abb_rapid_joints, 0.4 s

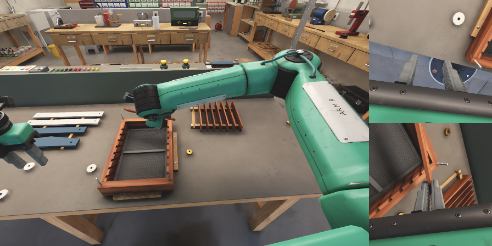R joints 101 16 -100 107 -121 91 -155, 613 -11 152, 62 -16 -77, 70 -33 63, 5. L joints 100 74 -88 124 100 -98 50, 447 361 178, 0 -1 -100, 0 -100 1, 45. Torso joints 605. Base. Head -10 42. Camera 137 -13 542, 73 -13 -67, -17 -98 0
T_ROB_R: MoveAbsJ [100.7,16.4,-100.1,106.8,-120.7,91.0,-155.4], vmax, fine, tool0;
T_ROB_R: g_MoveTo 4.8;
T_ROB_L: MoveAbsJ [100.5,74.4,-87.5,124.0,99.6,-98.4,50.4], vmax, fine, tool0;
T_ROB_L: g_MoveTo 45.0;
Set_torso [604.8];
Set_base [0.0,0.0,0.0];
Set_head [-10.0,42.1];

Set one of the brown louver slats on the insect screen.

T_ROB_R: MoveAbsJ [100.3,13.2,-105.3,109.4,-129.1,86.4,-161.6], vmax, fine, tool0;
T_ROB_R: g_MoveTo 0.0;
T_ROB_L: MoveAbsJ [100.5,74.3,-87.5,124.0,99.6,-98.4,50.5], vmax, fine, tool0;
Set_base [0.0,0.1,0.0];
